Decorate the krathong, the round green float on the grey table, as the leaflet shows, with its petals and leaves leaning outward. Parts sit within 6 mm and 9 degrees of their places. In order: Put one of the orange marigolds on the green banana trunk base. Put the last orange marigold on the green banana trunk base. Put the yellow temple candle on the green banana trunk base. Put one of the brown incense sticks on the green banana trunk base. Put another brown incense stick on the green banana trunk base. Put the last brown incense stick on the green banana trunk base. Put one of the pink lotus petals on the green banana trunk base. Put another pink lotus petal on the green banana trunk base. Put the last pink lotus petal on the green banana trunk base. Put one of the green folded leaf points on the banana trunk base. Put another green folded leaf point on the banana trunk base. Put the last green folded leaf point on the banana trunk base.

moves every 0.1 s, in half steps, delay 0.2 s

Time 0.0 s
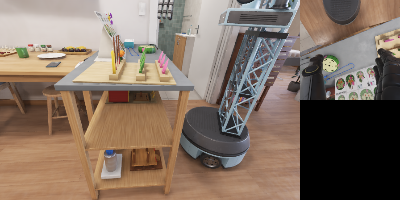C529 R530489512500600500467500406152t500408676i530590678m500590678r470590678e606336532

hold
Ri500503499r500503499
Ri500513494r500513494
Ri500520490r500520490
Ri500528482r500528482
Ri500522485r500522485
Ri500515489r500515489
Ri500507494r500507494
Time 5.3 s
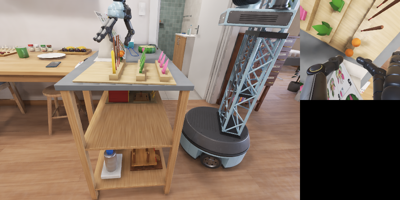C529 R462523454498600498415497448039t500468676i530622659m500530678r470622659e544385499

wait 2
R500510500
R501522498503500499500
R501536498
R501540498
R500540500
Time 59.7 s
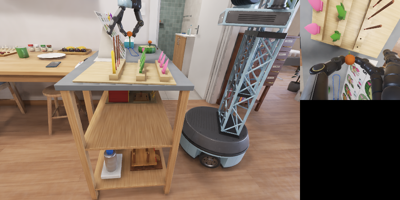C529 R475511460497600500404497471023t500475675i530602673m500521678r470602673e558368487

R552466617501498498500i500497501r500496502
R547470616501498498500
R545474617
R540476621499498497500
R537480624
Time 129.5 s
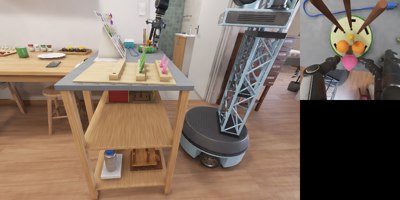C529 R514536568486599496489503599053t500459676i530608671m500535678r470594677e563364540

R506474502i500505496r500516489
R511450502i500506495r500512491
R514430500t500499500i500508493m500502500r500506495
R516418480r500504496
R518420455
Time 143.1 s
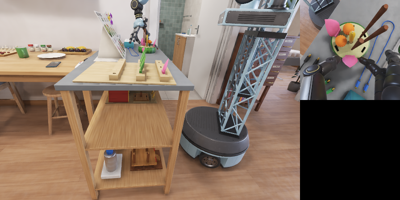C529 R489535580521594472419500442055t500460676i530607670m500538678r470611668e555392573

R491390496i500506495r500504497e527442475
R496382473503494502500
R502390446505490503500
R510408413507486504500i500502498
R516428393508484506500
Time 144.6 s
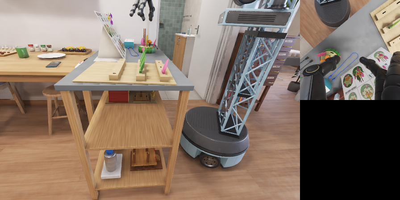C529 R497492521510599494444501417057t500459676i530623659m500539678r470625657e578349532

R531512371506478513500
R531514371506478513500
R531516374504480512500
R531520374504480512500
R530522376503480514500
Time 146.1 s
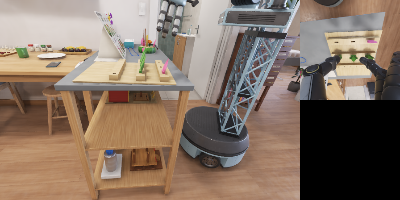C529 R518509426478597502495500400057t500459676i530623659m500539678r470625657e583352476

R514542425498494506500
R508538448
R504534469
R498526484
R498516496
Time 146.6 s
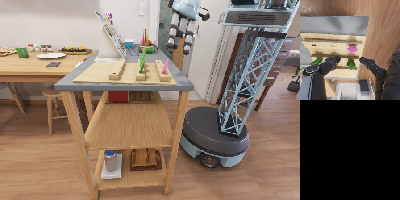C529 R522520403472596500503501400057t500459676i530623659m500540678r470625657e583361456

R499508502
R501504503
R500502500
R500502500
hold
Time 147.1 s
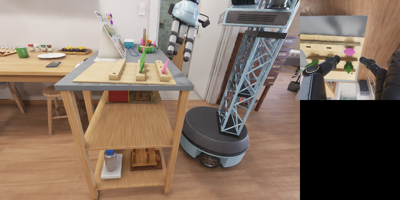C529 R522525401472596500503501400057t500459676i530623659m500540678r470625657e582364453

hold
hold
R496510502498498499500
R491524503
R488540504
R490546501
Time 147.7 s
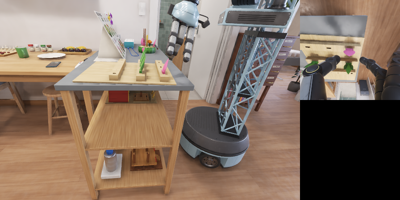C529 R522525400472596500503500400057t500459676i530623659m500540678r470625657e582365452

R490548501
R490542501t500501500i500502498m500498500
R494532501t500505500m500495500
R497518501
Rm500495500
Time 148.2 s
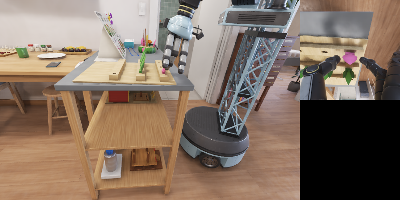C529 R518537401473596499503500400057t500459676i530623659m500539678r470625657e577372447

Rt500505500m500495500
Rt500505500m500495500
Rt500502500m500497500
R500498500t500505498i500500499m500490497r500497502
R500488500t500510497i500496503m500483495r500493506
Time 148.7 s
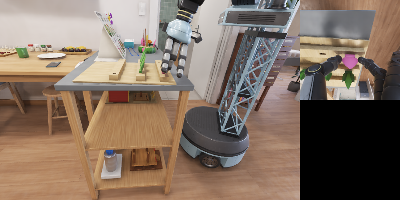C529 R518539401472596499504500400047t500464676i530622660m500534678r470625657e577374446

R502476501t500511497i500493506m500482495r500492506
R502462501t500512497i500493505m500482495r500492506
R501450503i500495504r500492506
R497432512500502500500i500496503r500492505
R494422530500506500500i500494504r500492505
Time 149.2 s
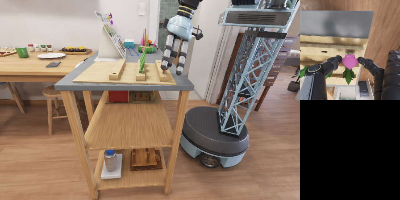C529 R518535401472596499504500400044t500465675i530613667m500532678r470616664e578371448

R485424565500514500500i500497502r500492505
R481438596499526497500r500492505
R476456619501540498500i500499501r500492505
R476470626501550498500r500492504
R476482626501556498500
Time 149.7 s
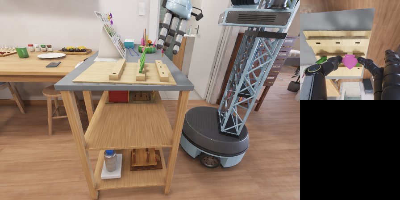C529 R516517413472596501494499400044t500465675i530607671m500532678r470605671e582358462

R473488629501558498500i500501499r500496502
R472494631503558499500r500497501
R473494629502556501500
R475498627502556501500i500497501
R473500629501556498500i500495503
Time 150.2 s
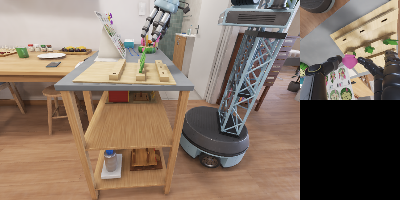C529 R510513446476596513449499414044t500465675i530607671m500532678r470596676e584353472

R473504629501556498500
R473506629500556500500i500494503
R473506629502556501500i500497502
R473508629502556501500
R473510629501556498500i500498501
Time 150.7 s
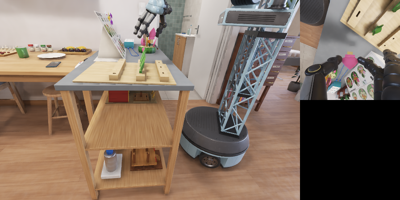C529 R505513476485596522416499445044t500465675i530603673m500532678r470595676e579353481

R473512629501556498500i500500499
R472514631502556501500
R473516629502556501500i500499500
R475518627500554500500i500495502
R473518629500550500500
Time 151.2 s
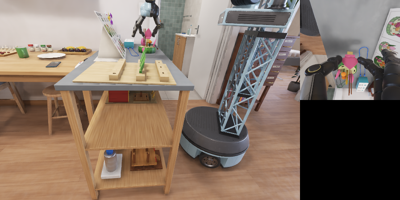C529 R499516512499596527400500498044t500465675i530600674m500532678r470595676e569357490

R476520621502540501500
R480522609502530501500
R485520584502518501500
R488520562
R494520534499502502500
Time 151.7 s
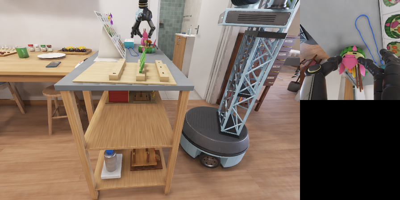C529 R494520541510596526406500535044t500465675i530595676m500532678r470595676e557366504

R498522518
R498518506
R500512500
hold
R500502500
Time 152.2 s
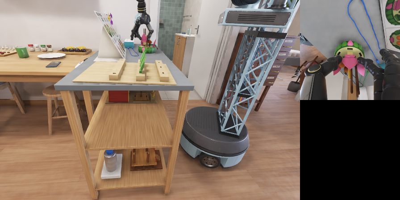C529 R492526553511596524409500541044t500465675i530595676m500532678r470595676e553370509

hold
R500502500
hold
hold
hold
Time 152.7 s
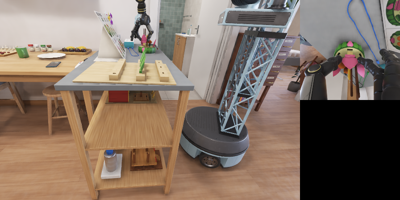C529 R492527552511596525409500541044t500465675i530595676m500532678r470595676e552371509

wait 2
R500506500501500498500
R498512499
R498516499501500498500
R500514500
R502514501
R500514500
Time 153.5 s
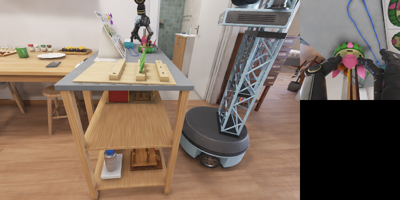C529 R492529552512596525409500541044t500465675i530595676m500532678r470595676e551373508

R500516500
R501518498
R503518499
R500516500
R500512500
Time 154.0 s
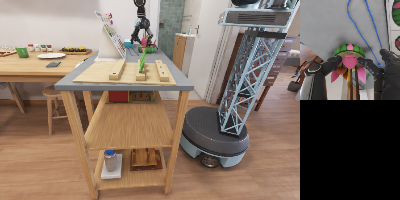C529 R492534552512596525409500541044t500465675i530595676m500532678r470595676e549375508

R500508500
hold
hold
hold
Rt500506499m500491498
Rt500501500m500499500
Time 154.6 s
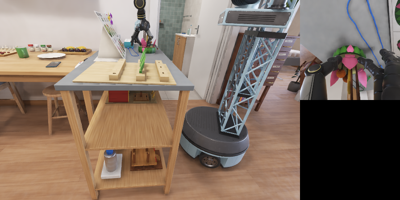C529 R492536552512596525409500541044t500465675i530595676m500532677r470595676e548377508

Rt500499500m500501500
hold
Rt500499500m500501500
Rt500499500
Rt500497500m500502500
Rt500496500m500502500
Rt500497500
Rt500499500i500514493m500502500r500514493
R500494500i500520489r500520489
R499484497i500522486r500520488
R497464493i500515489r500516489
R495442489i500511491r500512491
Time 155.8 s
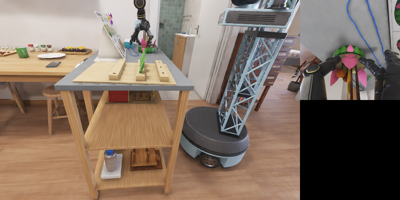C529 R492535552512596525409500541054t500460675i530610669m500537678r470609669e548377508

R496430478t500499500i500507494m500501500
R497432457498504499500i500505496r500504496
R501444431497512501500m500501500
R504458408493524503500
R508470392488534507500r500504496
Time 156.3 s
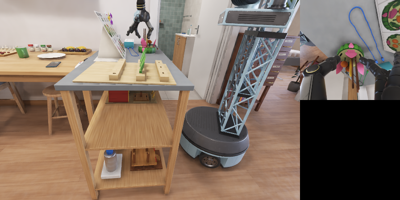C529 R491520546512596524410500543055t500460675i530624657m500538678r470623659e555368506

R507478382486540507500r500505496
R509486379486544510500
R510492377486546510500
R512494375487546513500r500501499
R510498377488544514500
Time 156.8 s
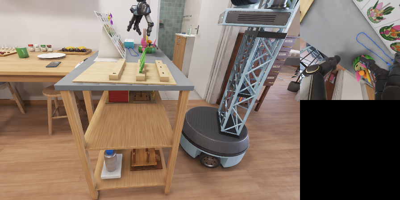C529 R492514516510599512428499570056t500459675i530625657m500538678r470624657e562362497

R513502376488544514500
R513504376490546515500
R512504378492546516500
R512508375493544517500
R512510378494542516500
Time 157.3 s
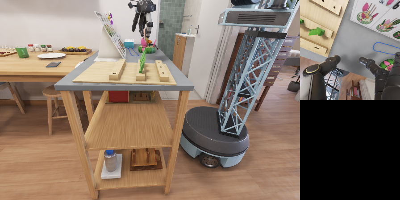C529 R494514484500600501462499593056t500459675i530625657m500538678r470625657e569359484

R511514387497538515500
R508514402497528512500
R507514421499518509500
R504514445499510504500
R501518462
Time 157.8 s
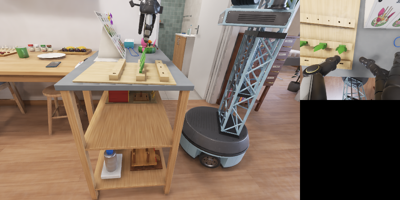C529 R496517456488599499494500600056t500459675i530625657m500538678r470625657e578360465

R499516480
R498512492
R499506497
R500504500
hold
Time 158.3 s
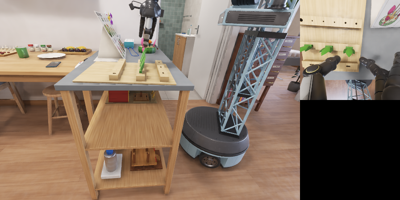C529 R496521449487599500497500600056t500459675i530625657m500538678r470625657e578364458

hold
R500500500
hold
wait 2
R500512500499502502500
R498526499
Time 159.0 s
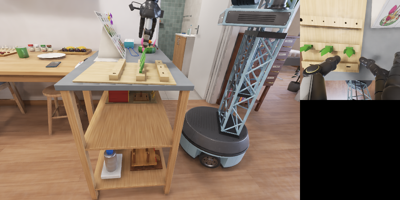C529 R496522448487599500497500600056t500459675i530625657m500538678r470625657e578364458

R496542499
R493546500
R493548500
R493544500t500501500m500499500
R494532501t500504500m500495500
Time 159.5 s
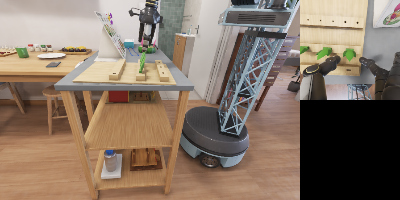C529 R495528448486599500497500600056t500459675i530625657m500538678r470625657e574369457

R497516501
R499506502t500504500m500495500
Rt500504500m500495500
R500500500t500504500m500496500
Rt500499500m500500501
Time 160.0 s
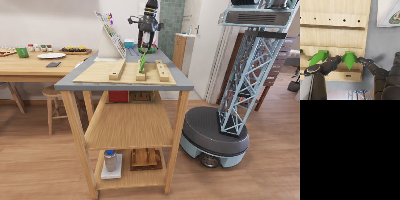C529 R493536448486599500497500600048t500463676i530625657m500534678r470625657e569373456

Rt500503499i500498502m500494498r500498502
Rt500508498i500493506m500486496r500494505
R500494500t500512497m500482494r500493506
R500484500i500493506m500484496r500492506
R500470500t500512498i500492506m500483496r500492506
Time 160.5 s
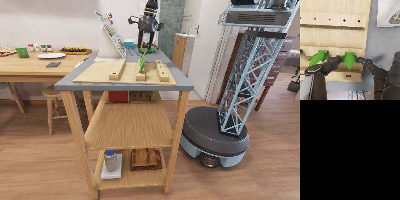C529 R493536448486599500497500600044t500464675i530623659m500531678r470623658e569373456

R501456503i500492506r500492506
R503438507i500492506r500492505
R508420517i500492505m500483495r500492505
R519410539500494500500t500511497r500492505
R530412571501488498500i500497502r500492505
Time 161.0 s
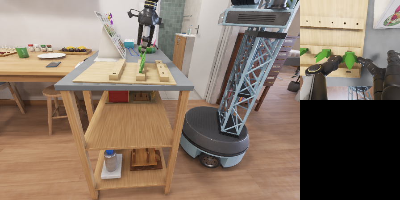C529 R493527449486599499497500600043t500465676i530611668m500531678r470611668e574368457

R537424595501482498500i500496502r500492505
R538438608501476498500
R537448614501470498500
R535454620501468498500i500497501r500499500
R531462622501468498500i500496502
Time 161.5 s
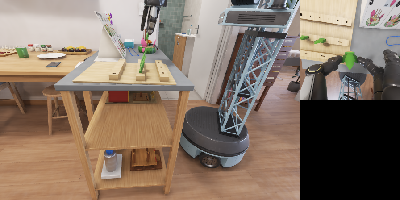C529 R501507466486599498485500599043t500465676i530603673m500531678r470599675e586351474

R526468623500470500500
R521474620500472500500i500496502r500498501
R516480619501472498500
R515484618501472498500
R509488619499472497500
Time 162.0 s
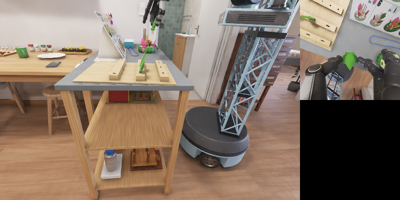C529 R509498494486599495461499592043t500465676i530599675m500531678r470598675e593341498

R506490620499474497500i500498500r500499500
R502494622501472498500
R500500623500472500500
R496506628500470500500e478514558
R491512631500470500500
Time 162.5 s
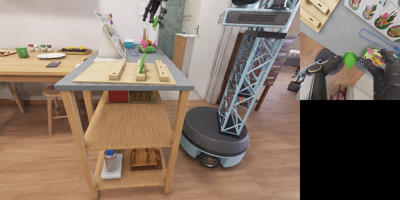C529 R512494527489599491437500578043t500465676i530595676m500531678r470595676e594339516

R486520628502470501500
R483530626502470501500
R478542623500470500500
R475554616500472500500
R477570595502478501500
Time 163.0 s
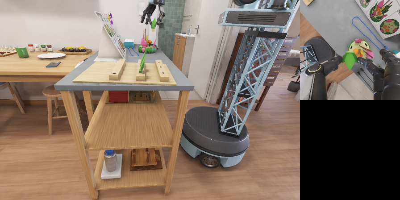C529 R511498559491599488419500558043t500465676i530595676m500531678r470595676e586345533

R480578573502484501500
R485572543502490501500
R492560523
R498544506
R500532500
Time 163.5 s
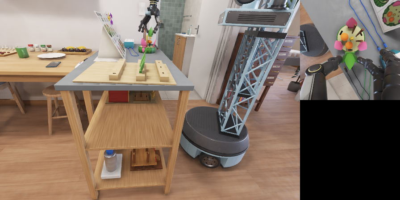C529 R505515582494599487409500542043t500465676i530595676m500531678r470595676e573359551

R501522498
R500512500
R500504500
R500504500
hold
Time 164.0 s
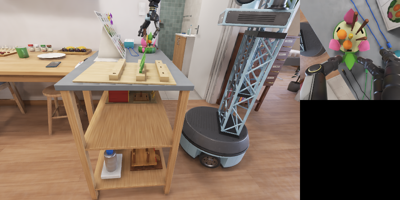C529 R505523583494599487409500542043t500465676i530595676m500531678r470595676e569364554

hold
hold
R501500498500498500500
hold
hold
hold
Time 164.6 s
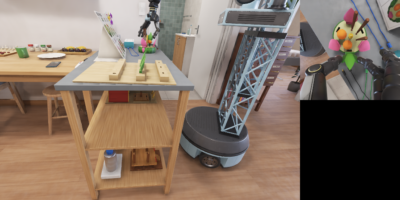C529 R505524583494599487409499541043t500465676i530595676m500531678r470595676e569364554

R501504498498504499500
R501510496
R502514497498504499500
R502514497
R501514498
R500514500
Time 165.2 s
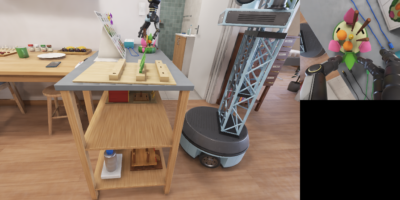C529 R505526582494599486410500543043t500465676i530595676m500531678r470595676e568365555

R499516502
R500518500
R500518500
R500516500
R500510500
